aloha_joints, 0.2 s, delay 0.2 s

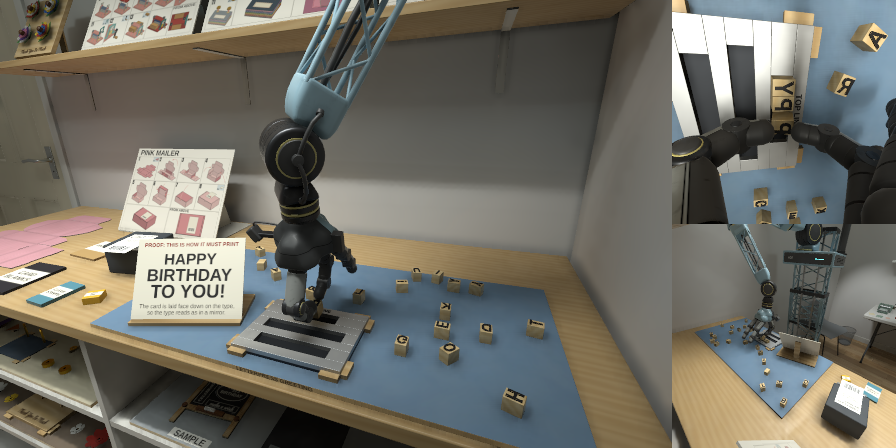R joints 28 74 27 126 42 -36 -51, 526 0 49, 18 -2 -98, 97 -14 18, 16, tips 0 -22 158, 30 113 166, 0 17 160, -30 113 166. Torso joints 805. Camera 16 -167 374, 92 22 -31, 23 -97 -3
[0.487, 1.286, 0.472, 2.197, 0.725, -0.636, -0.899, 0.11, 0.000, -0.022, 0.158, 0.030, 0.113, 0.166, 0.000, 0.017, 0.160, -0.030, 0.113, 0.166, 0.805]

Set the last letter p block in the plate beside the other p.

[0.484, 1.289, 0.470, 2.194, 0.726, -0.635, -0.899, 0.09, 0.000, -0.021, 0.157, 0.030, 0.114, 0.165, 0.000, 0.016, 0.159, -0.030, 0.114, 0.165, 0.805]
